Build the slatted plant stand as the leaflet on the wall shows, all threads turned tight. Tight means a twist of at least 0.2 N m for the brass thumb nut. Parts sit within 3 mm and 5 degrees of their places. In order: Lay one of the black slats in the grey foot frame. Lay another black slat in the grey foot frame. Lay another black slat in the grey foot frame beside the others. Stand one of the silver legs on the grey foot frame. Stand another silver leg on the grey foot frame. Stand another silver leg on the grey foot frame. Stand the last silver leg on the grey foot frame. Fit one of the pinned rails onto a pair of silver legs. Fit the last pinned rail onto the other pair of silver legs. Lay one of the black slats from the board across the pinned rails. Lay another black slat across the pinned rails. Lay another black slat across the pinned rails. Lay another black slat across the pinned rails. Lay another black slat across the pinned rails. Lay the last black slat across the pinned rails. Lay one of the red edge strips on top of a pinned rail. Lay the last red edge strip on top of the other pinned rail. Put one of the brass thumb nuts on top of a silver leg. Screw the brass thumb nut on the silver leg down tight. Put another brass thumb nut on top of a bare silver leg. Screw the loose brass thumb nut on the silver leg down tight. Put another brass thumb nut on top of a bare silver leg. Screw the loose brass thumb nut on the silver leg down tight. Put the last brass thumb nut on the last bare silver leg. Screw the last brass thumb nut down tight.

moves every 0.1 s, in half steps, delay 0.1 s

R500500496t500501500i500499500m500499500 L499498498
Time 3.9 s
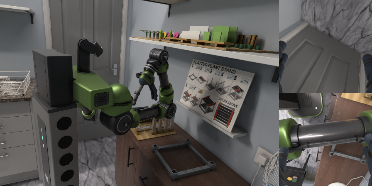C518 R509575463500600500575500567126t500425646i512574647m488574647e544599495 L409690675502588548426533442126t500575645i512426647m488426647e410659576

R505500491499496498500t500509500i500491500m500491500
R515502480496488495500t500512500i500488500m500488500
R527502468492478488500t500511500i500489500m500489500
R539502456491470480500t500510499i500490499m500490499
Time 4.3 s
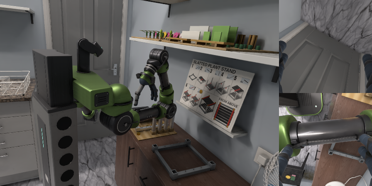C518 R511575460503600498570500571109t500436646i512562647m488562647e545600494 L409690675502588548426533442126t500575645i512426647m488426647e410659576

R546486451493458466500t500511500i500489500m500489500 L501496497
R546466451499448450500t500511500i500489500m500489500
R529438482499444445500t500512500i500488500m500488500
R506416532496448453500t500511500i500489500m500489500
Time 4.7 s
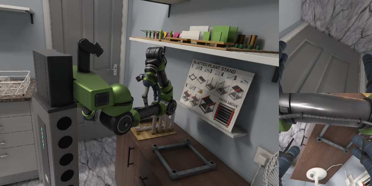C518 R519572453523597499551489585087t500447646i512551647m488551647e544594496 L409690675502588548426533442126t500575645i512426647m488426647e410659576

R478408582481460469500t500511500i500489500m500489500
R456414617464472483500t500511500i500488500m500488500
R438426634441482492500t500512500i500488500m500488500
R424436647419490491500t500512500i500488500m500488500
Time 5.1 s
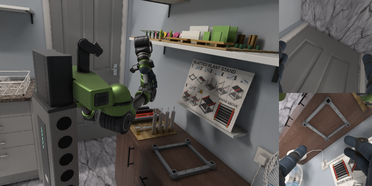C518 R515557467540592494528495596060t500461646i512538647m488538647e516583516 L409690675502588548426533442126t500575645i512426647m488426647e410659576

R411444653403492485500t500502500i500498500m500498500
R405454658394494476500t500511497i500491498m500491498
R401464659392492470500t500503499i500498499m500498499
R400476662393492468500t500512497i500491498m500491498
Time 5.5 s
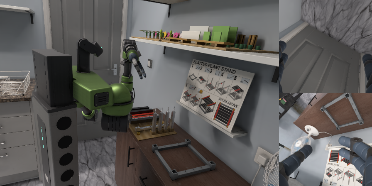C518 R499546497551564443527551581038t500472644i512528646m488528646e475603524 L409690675502588548426533442126t500575645i512426647m488426647e410659576

R404484665397492466500t500500501i500499501m500499501
R408490665401492466500t500505500i500496500m500496500
R419492656409492469500t500497502i500501501m500501501
R431492639419494476500
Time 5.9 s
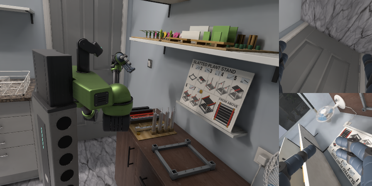C518 R485543521561517423536581547032t500476645i512525646m488525646e465615521 L409690675502588548426533442126t500575645i512426647m488426647e410659576

R445492615434496482500
R457492588448498486500
R469492558465500490500
R485494529480502494500
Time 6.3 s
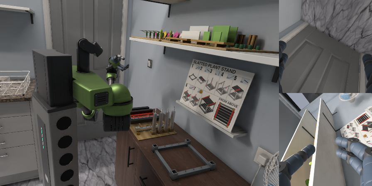C518 R474541543563478426545588513035t500473646i512526646m488526646e459620518 L409690675502588548426533442126t500575645i512426647m488426647e410659576

hold
hold
hold
hold
hold
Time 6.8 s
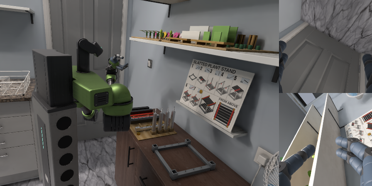C518 R474540544562474426547588509035t500473646i512526646m488526646e460621518 L409690675502588548426533442126t500575645i512426647m488426647e410659576

hold
R500498491
hold
R500498491
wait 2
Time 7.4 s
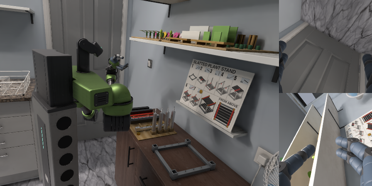C518 R474540544562474426547588509035t500473646i512526646m488526646e460621518 L409690675502588548426533442126t500575645i512426647m488426647e410659576

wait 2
R500492496e501490502 L499492498e501492502
R500482496e501480502 L499480498e501482502
R500468496e501466502 L499468498e501468502
R500456496e501454502 L499454498e501456502
R500446496e499444503 L501444497e501448502
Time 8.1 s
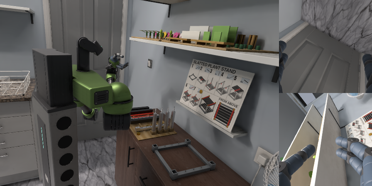C518 R474538544562474426547588509035t500473646i512526646m488526646e460619518 L409688675502588548426533442126t500575645i512426647m488426647e410657576

R500436496e500436504 L501434497e500444504
R500438496e499438503 L501436497e500444504
R500442496e499442503 L499440498e499446503
R500448496e501444502 L498446496e499448503
